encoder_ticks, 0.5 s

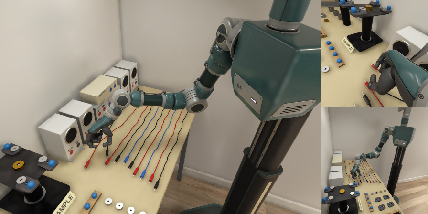R joints 5 18 3 93 39 -62 6, 537 -201 97, 1 42 -91, 100 -5 -1, 10, tips 17 29 106, 18 65 108, 6 43 74, -10 40 66, -21 39 60. Torso joints 875. Base. Camera 475 440 776, -22 -77 -60, -97 25 4
2110,2253,2082,3112,2491,1342,2117,10,17,29,106,18,65,108,6,43,74,-10,40,66,-21,39,60,875,0,0,2048

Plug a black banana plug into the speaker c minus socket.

2037,2249,2147,3069,2512,1437,2052,10,17,30,107,17,64,108,6,43,74,-10,40,67,-21,39,60,876,0,0,2048
